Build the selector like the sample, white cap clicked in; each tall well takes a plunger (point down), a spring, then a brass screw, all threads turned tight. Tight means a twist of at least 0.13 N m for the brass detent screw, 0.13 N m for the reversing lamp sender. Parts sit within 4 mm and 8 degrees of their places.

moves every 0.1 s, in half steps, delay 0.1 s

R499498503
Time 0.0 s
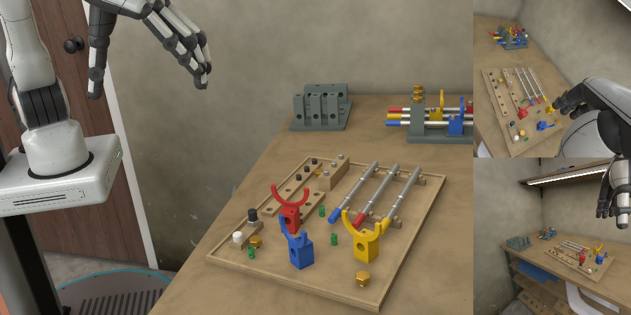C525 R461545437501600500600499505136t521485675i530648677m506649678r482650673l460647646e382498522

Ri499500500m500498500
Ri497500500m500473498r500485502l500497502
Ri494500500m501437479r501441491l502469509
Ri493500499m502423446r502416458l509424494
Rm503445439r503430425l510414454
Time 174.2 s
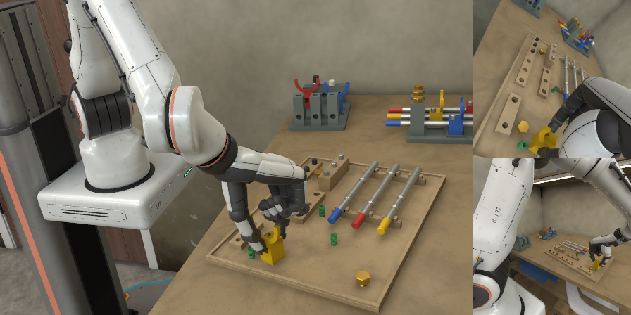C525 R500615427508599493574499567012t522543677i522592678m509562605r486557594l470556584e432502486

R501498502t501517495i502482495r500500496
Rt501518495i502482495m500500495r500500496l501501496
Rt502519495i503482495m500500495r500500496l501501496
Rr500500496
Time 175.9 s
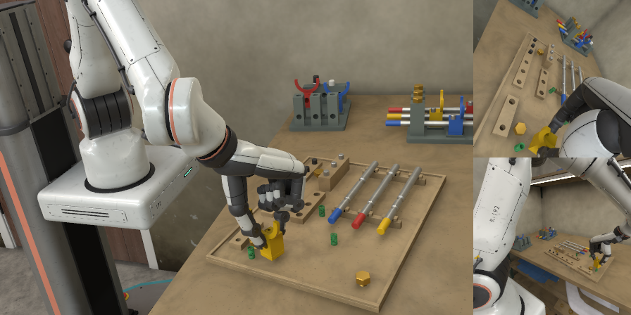C525 R501611427507599492577500564011t522544677i522590678m509563589r486561579l469560572e431500490

R516488515496530506500
R517492517496532506500
R517492517494536507500
R517492517494536505500
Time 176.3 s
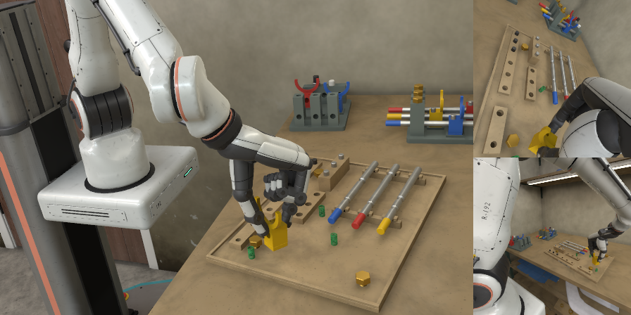C525 R504609430499599488589506544011t522544677i522590678m509563589r486561579l469560572e429497498

R519494518495536504500
R519496518497536503500
R518496516497536503500
R518496516497536503500
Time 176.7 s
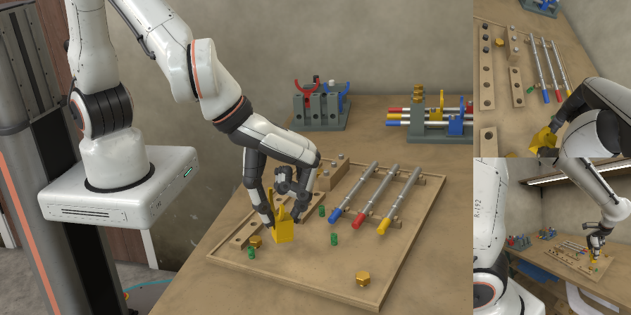C525 R508609433491599488598511518011t522544677i522590678m509563589r486561579l469560572e427495505

R518498516498538501500
R517498517497538499500
R517498517497536499500
R518498516497536497500
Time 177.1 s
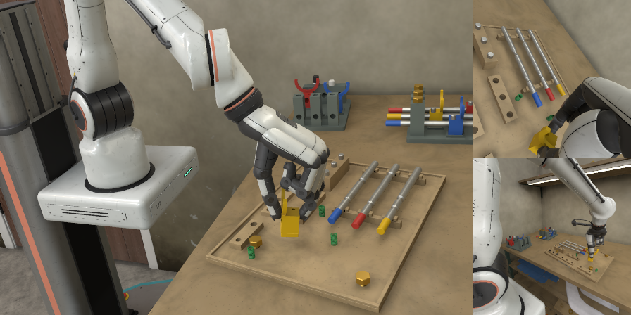C525 R512609437487599491599512488011t522544677i522590678m509563589r486561579l469560572e425494510

R518498516497536495500
R515500517497536495500
R514500516496534495500
R514500516496532495500
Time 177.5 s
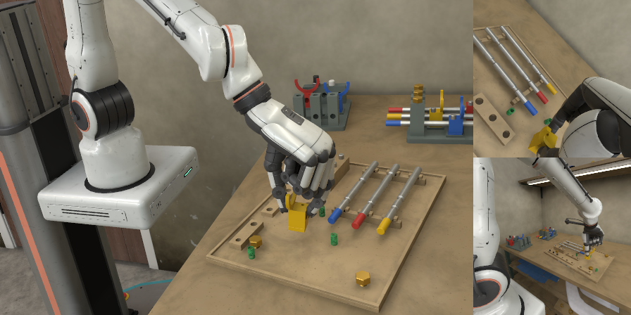C525 R515609440487599494592509461011t522544677i522590678m509563589r486561579l469560572e423493513

R513500514495530494500
R512502512495528494500
R512502512496526495500
R510504513496526495500
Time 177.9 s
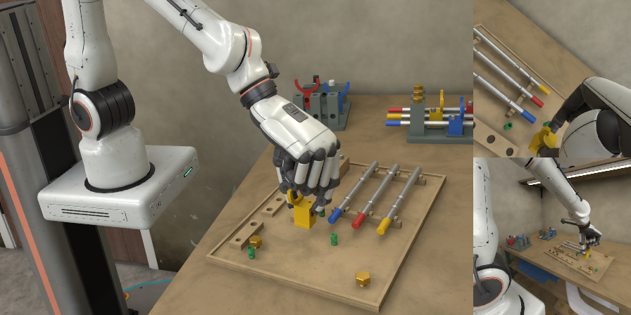C525 R519610443490599494581504441011t522544677i522590678m509563589r486561579l469560572e423493515

R510506513495526494500
R509512509496522495500
R506518508497518497500
R502520504497510497500
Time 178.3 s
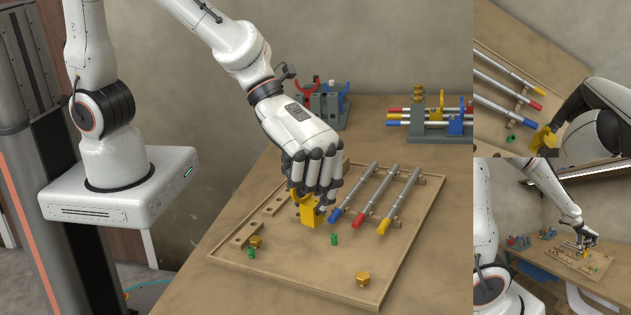C525 R521612445493599493569500428011t522544677i522590678m509563589r486561579l469560572e424493516

R501516502
R500510500500500500500
hold
hold
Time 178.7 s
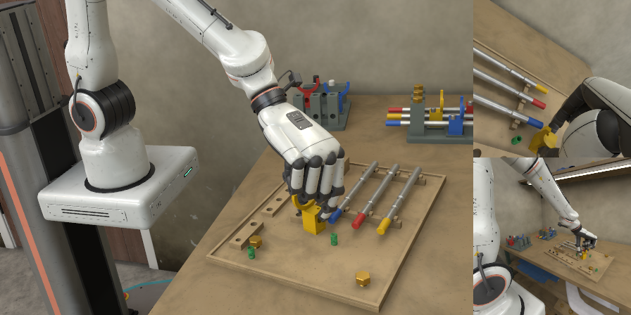C525 R522615445493599492567499426011t522544677i522590678m509563589r486561579l469560572e426493515

Rt501516496i503485496
Rt500507498i501494498
Rt500499500i500501500
Rt500499500
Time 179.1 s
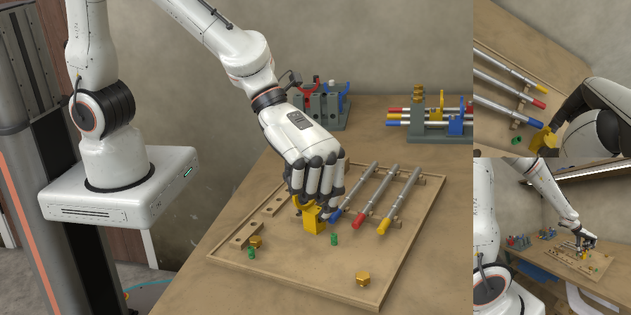C525 R521615445493599492567499426012t521544677i522591678m509563589r486561579l469560572e426493515

Rt500498500i499501500
Rt500498500i500502500
Rt500495500i500504500m500500501r500500501l500500501
Rt500492500i500508500m500500503r500499502l500499502
Ri500505500m500498510r500497508l501497507
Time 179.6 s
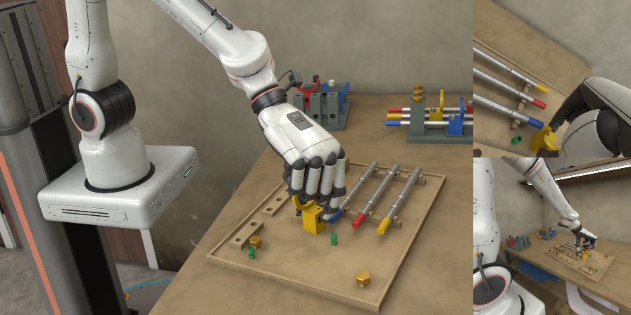C525 R521615445493599492567499426021t521538677i522596678m509563590r486561580l468559573e426493515

Ri500503500m500499508r500498505l502495507
Rm500500509r500498509l501498507
Rm500502505r500499507l500500504
Rm500500503r500499506l500501504
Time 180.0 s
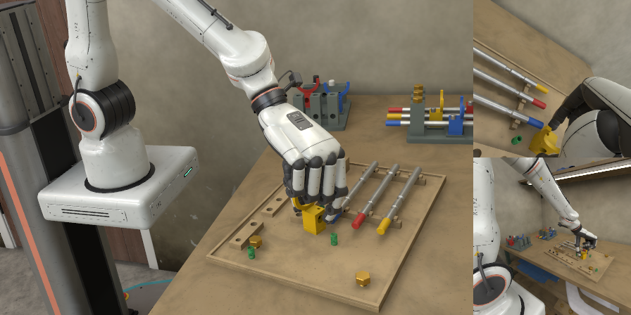C525 R521615445493599492567499426026t521534677i522600678m509563601r486558591l469556581e426493515

Rm500500503
Rl501500502
Rm499500503r500500501
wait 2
Rm500500501
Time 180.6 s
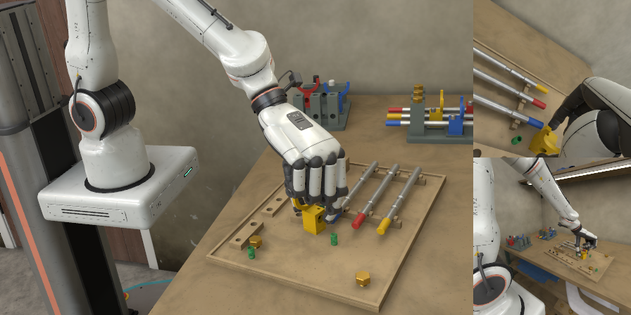C525 R521615445493599492567499426026t521534677i522600678m509562605r486557594l470556584e426493515

hold
R497500499
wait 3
R500488500t500501500
R500478500
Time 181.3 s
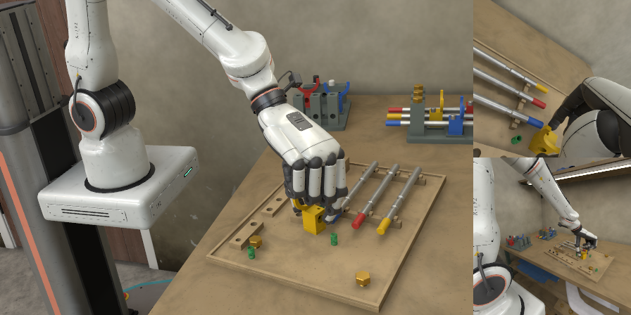C525 R521615445493599492567499426026t521534677i522600678m509562605r486557594l470556584e425493515

R498468501
R498460501
R500452500500498500500
R498452501500494500500
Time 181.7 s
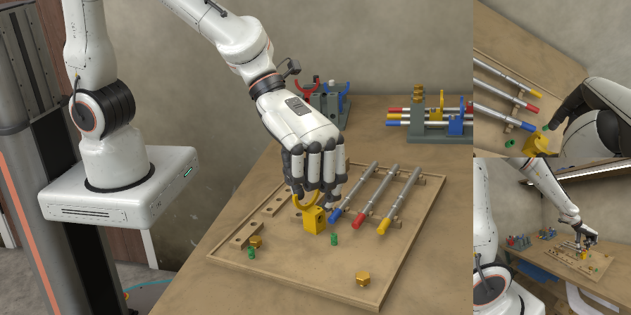C525 R521606445493599492568498426025t521535677i522600678m509562605r486557594l470556584e421493518

R497462499500484500500
R497478499501472502500
R498486501501468502500
R500488500502468499500
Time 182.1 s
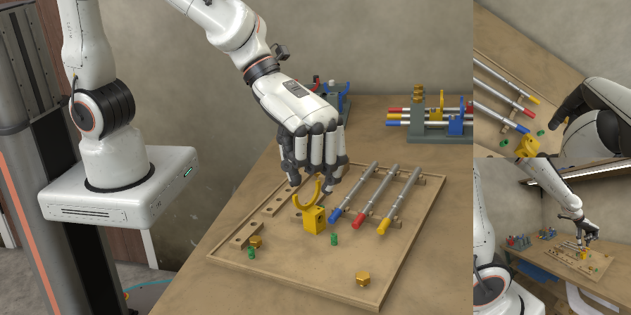C525 R521600445494599490580499440025t521535677i522600678m509562605r486557594l470556584e418492519

R497488499502468499500
R497486499500468500500
R497486499500470500500
R499486498502468499500
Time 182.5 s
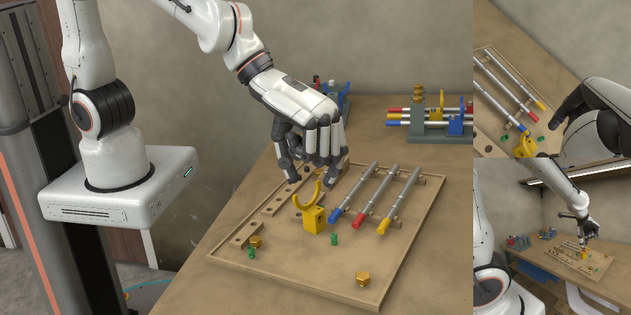C525 R521598445496599488592499461025t521535677i522600678m509562605r486557594l470556584e417492520

R500486500502466499500
R498486501502466499500
R497486499502464499500
R499486498502464499500
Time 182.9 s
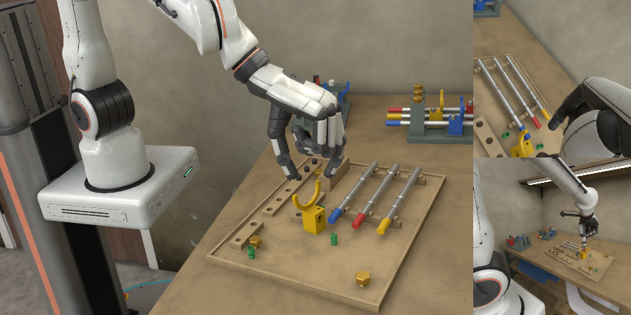C525 R521594445500599488599498487025t521535677i522600678m509562605r486557594l470556584e418492518

R499486498502464499500
R499486498500464500500
R499486498501464502500
R499488498503464501500
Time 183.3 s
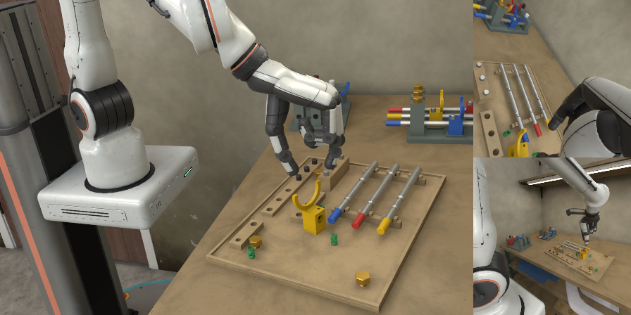C525 R522591445504599487599498515025t521535677i522600678m509562605r486557594l470556584e421493514

R500494496503464501500
R500502496501464502500
R500510496501464502500
R498514496501466502500
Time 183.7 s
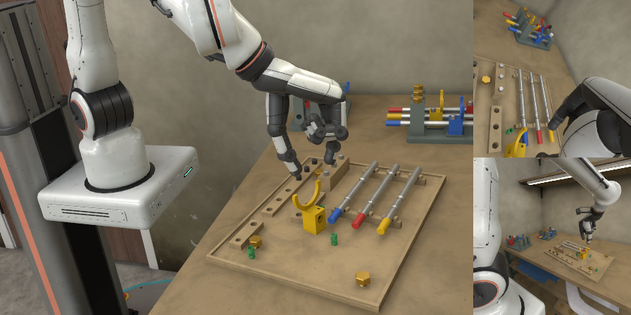C525 R523591444507599488591499541025t521535677i522600678m509562605r486557594l470556584e426494507

R498516496501466502500
R497514499501466502500
R497516499501472502500
R497524499503482501500
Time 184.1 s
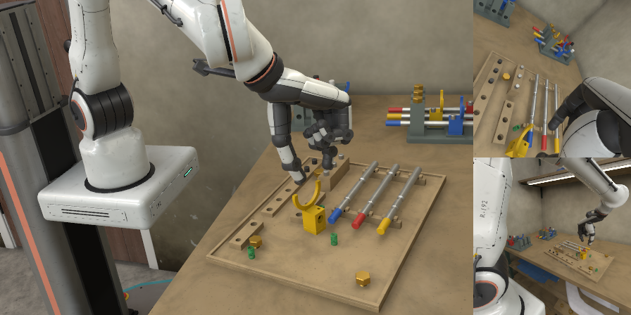C525 R523594443509599490578499563025t521535677i522600678m509562605r486557594l470556584e432497500

R498530501503490501500
R500530500500496500500
R499524503
R498510501
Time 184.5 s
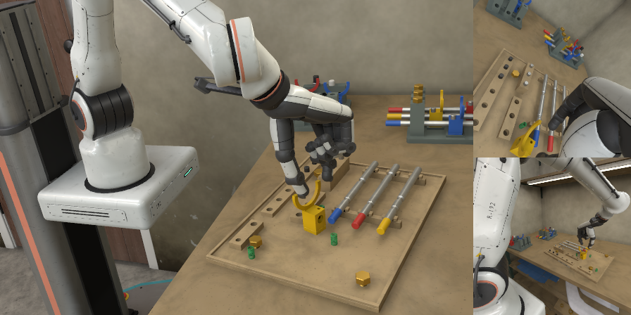C525 R523601443509599491575499566025t521535677i522600678m509562605r486557594l470556584e434498497

R498500501
hold
hold
R498514501
R499528503500498500500
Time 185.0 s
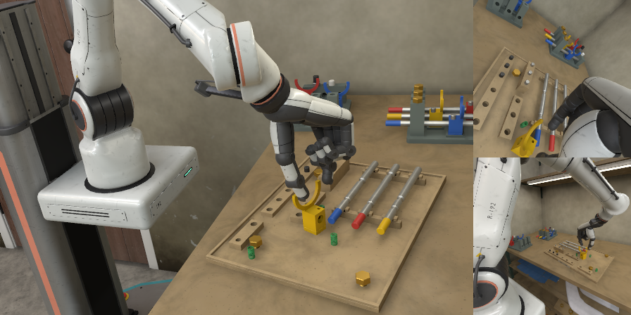C525 R523601443509599491575499566025t521535677i522600678m509562605r486557594l470556584e434498497

R499534503
R498532501
R496532502
R498532501
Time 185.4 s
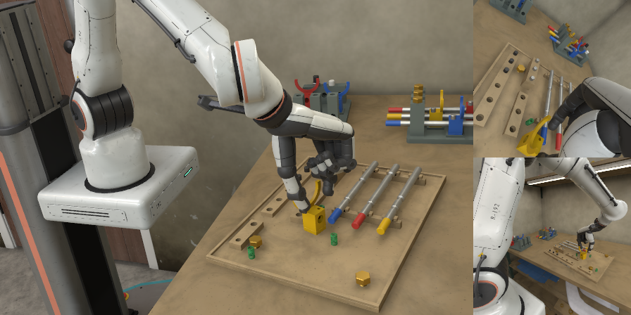C525 R523609444509599491574499567025t521535677i522600678m509562605r486557594l470556584e437500494

R498528501
R498520501
hold
R498500501
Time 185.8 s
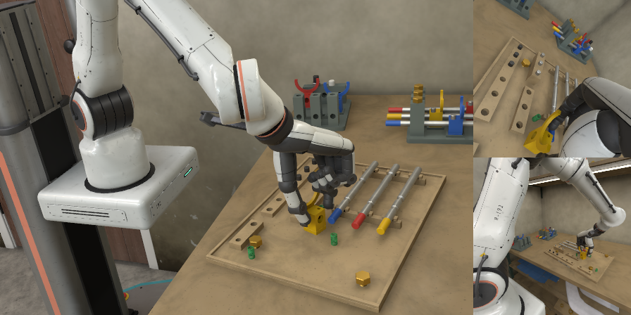C525 R523615444509599491574499567025t521535677i522600678m509562605r486557594l470556584e438501493

R498498501
hold
Rt500503500i500497500
Rt500505500i500495500
Rt500505500
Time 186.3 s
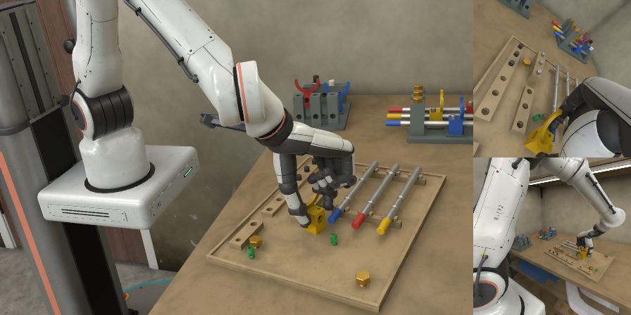C525 R523615444509599491574499567021t521537677i522598678m509562605r486557594l470556584e438501493

Rt500504500i500495500
Rt500504500i500495500
Rt500504500i500495500
Rt500504500i500494500
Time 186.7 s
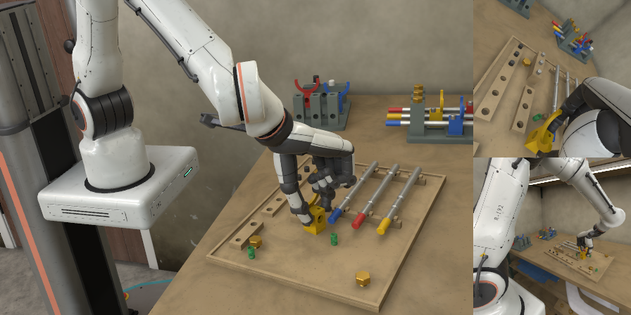C525 R523615444509599491574499567013t522542677i522592678m509562606r486557594l470556584e438501493

Rt500504500i500494500
Rt500501500i500498500
Rt500507498i500492498m500500498r500500498l500500499
Rt501514496i502486495m500499495r500500496l500500496
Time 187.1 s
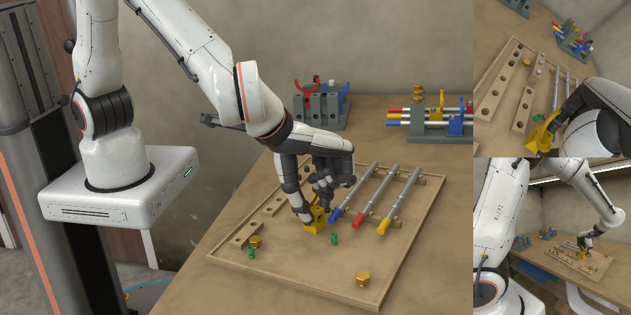C525 R523615444509599491574499567011t522543677i522589679m509562605r486557594l470556584e438501493

Rt502519494i503481493r500500496l501500496
Rt501513496i502488496m500500495r500500496l501501496
Rt500507498i501493498m500500495r500500496l501501496
Rr500500496
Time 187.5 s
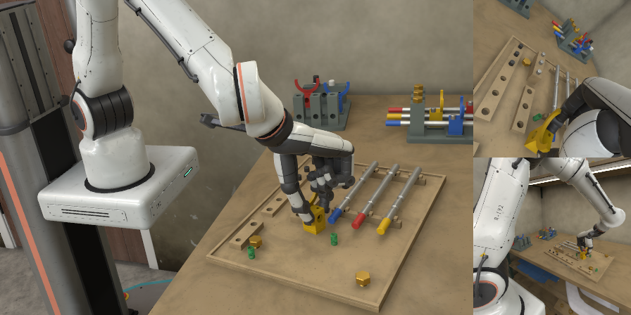C525 R523615444509599491574499567010t522544676i522588678m509562599r486557588l470557579e438501493

Rm500500496r500501496l500501497
Rt500508498m500500496r499501496l500501497
hold
Rm500500496r499501496l500501497
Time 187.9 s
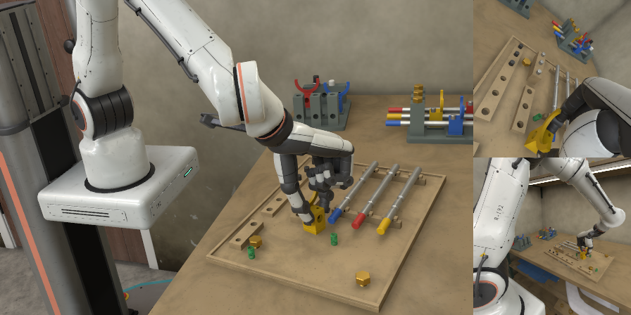C525 R523615444509599491574499567010t522544676i522589678m509562594r486558583l470558575e438501493

hold
Rm500501497r500502498l500501498
hold
Rm500502498r500502499
R498496501
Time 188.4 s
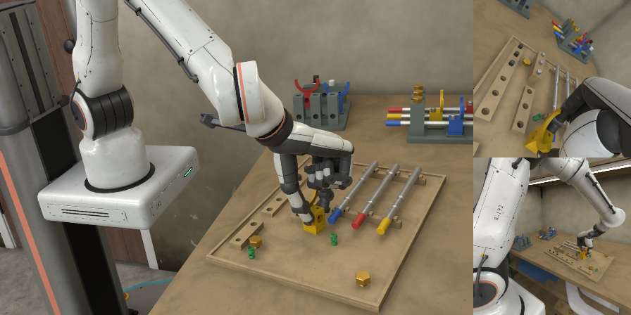C525 R523615444509599491574499567011t521544676i522589678m509563590r486560580l469559572e438501493

R498486501
R498474501
R498462501
R499454503
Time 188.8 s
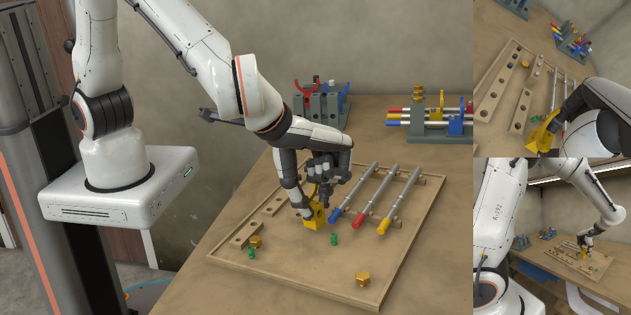C525 R523610444509599491574499567011t521544676i522589678m509564589r486560580l469559572e436500495

R499444503500502500500t501510498i501491498
R499436503500504500500t501512497i501489497
R501420506500504500500t501514496i501487496
R503416516501506502500t501515496i502484495
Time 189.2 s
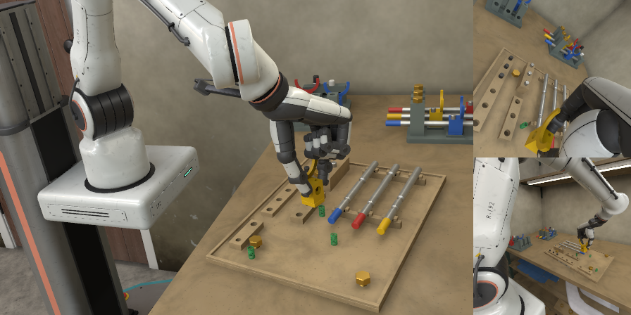C525 R523596444510599490576499565010t521545676i522589678m509564589r486560580l469559572e432497500

R507438548501512502500t502516495i503483494
R510466579500518500500t502517495i503482494
R513486600499520498500
R514494602499520498500
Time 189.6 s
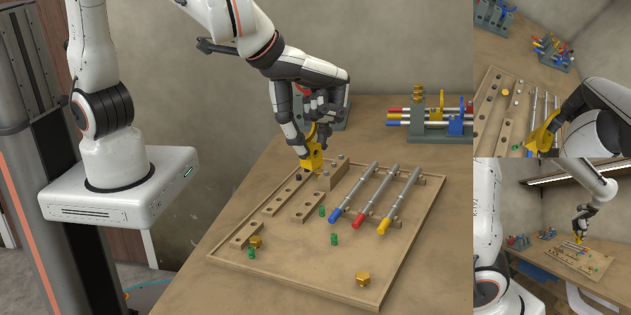C525 R525587459508599489583499556010t522545676i522588678m509564589r486560580l469559572e424493512

R514498606499522498500
R514500606499522498500
R514500606499522498500
R516500605498520496500
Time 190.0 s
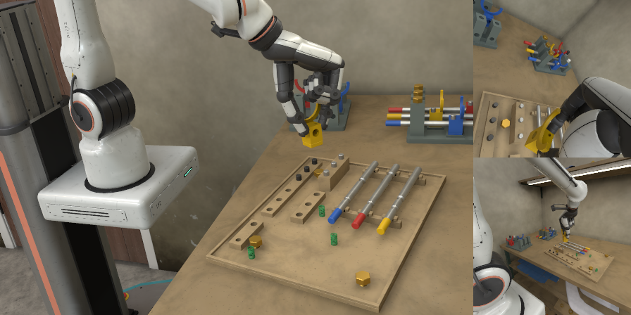C525 R528587482505599487592500540010t522545676i522588678m509564589r486560580l469559572e412492523

R514498602498520496500
R513498600501520497500
R514498593501518497500
R514498586501516497500
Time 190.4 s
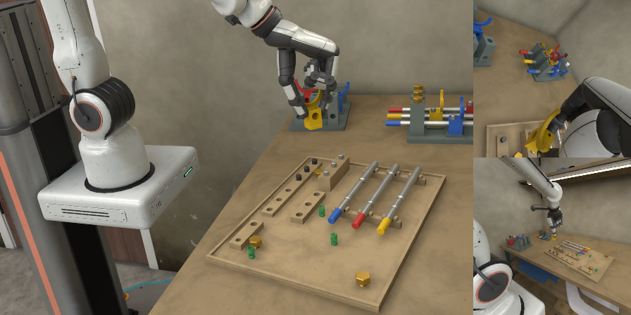C525 R531587504504599485597500526010t522545676i522588678m509564589r486560580l469559572e403493525

R511498581501516497500
R513498580501516497500
R513498580499516498500
R512498583501516497500
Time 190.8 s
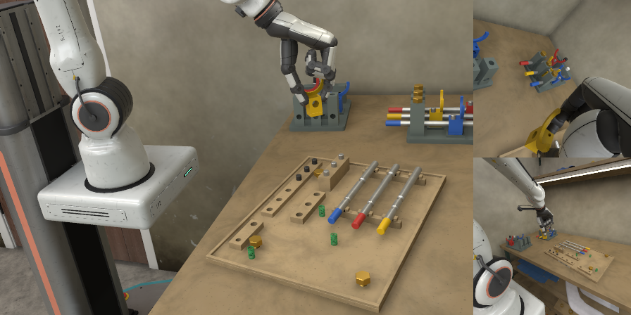C525 R534587522503599484599500513010t522545676i522588678m509564589r486560580l469559572e401493522

R513498584501516497500
R514498588502518499500
R516500596502520499500
R517500603500522500500
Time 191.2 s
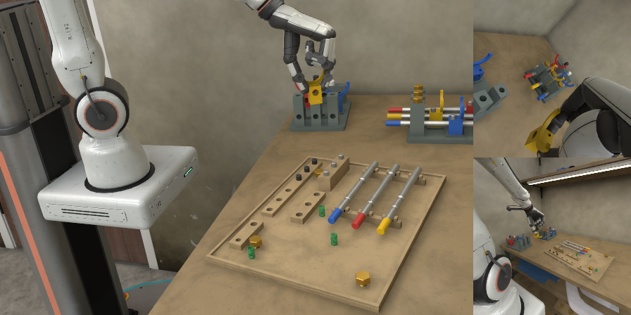C525 R537587542501599484600499499010t522545676i522588678m509564589r486560580l469559572e408492521

R517500603500522500500
R517498603500520500500
R516498601500520500500
R514508597500520500500
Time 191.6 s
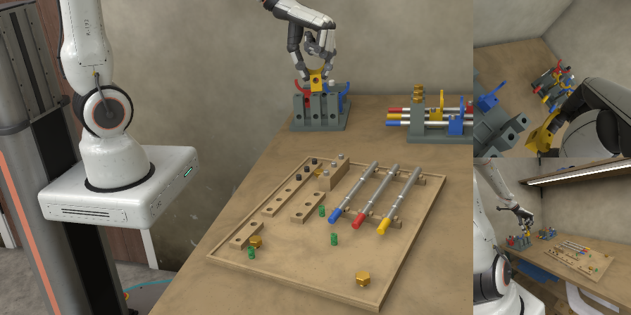C525 R541587565498598483598499482010t522545676i522588678m509564589r486560580l469559572e423493527

R512530578500516500500
R509550558501512502500
R505566529503508501500
R500572509502504499500
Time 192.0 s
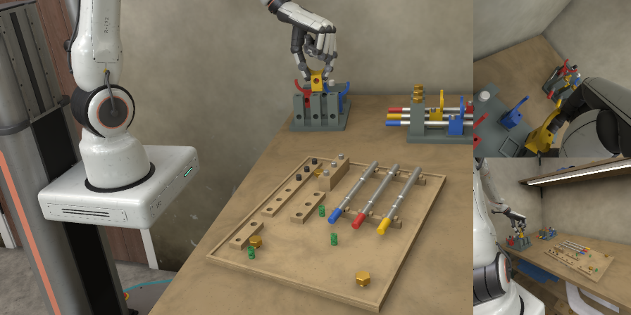C525 R543597579495598482596499472010t522545676i522588678m509564589r486560580l469559572e434496537

R497566499502502499500
R497552499502502499500
R497536499
R497524499
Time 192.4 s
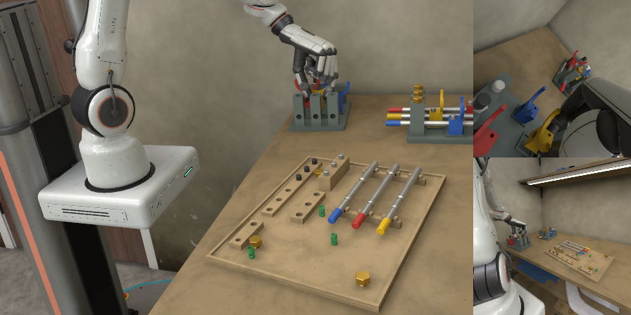C525 R543610579495598483595499470010t522545676i522588678m509564589r486560580l469559572e439498541

R499508498
R498500496
hold
hold
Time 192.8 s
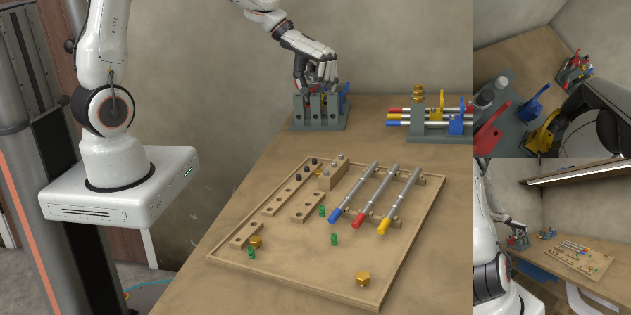C525 R543612579496598483595499470010t522545676i522588678m509564589r486560580l469559572e439498541

R497498499500502500500
hold
R500498500502498499500
R501498497
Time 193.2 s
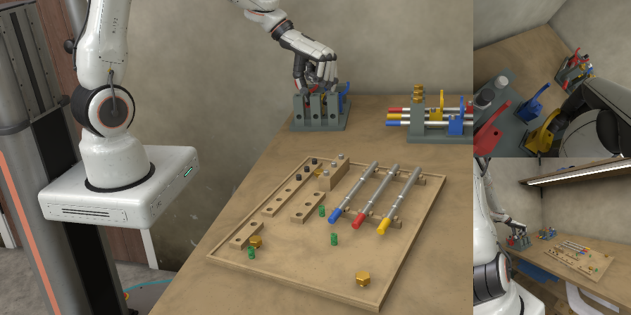C525 R543612579496599483595499470010t522545676i522588678m509564589r486560580l469559572e439498541

R498500496502498499500t501518495
R499504498
R499504498
R499504498
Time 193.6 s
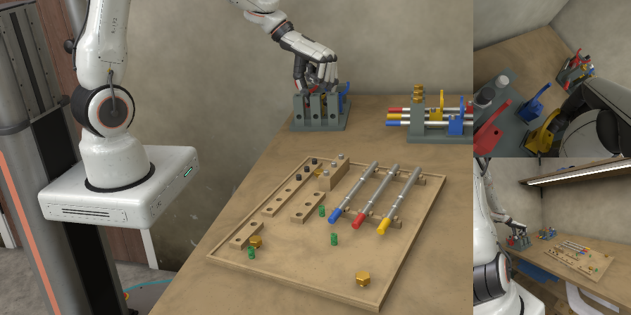C525 R543613579496599484596499471010t521545676i522588678m509564589r486560580l469559572e439498541

R497504499
R497506499
hold
hold
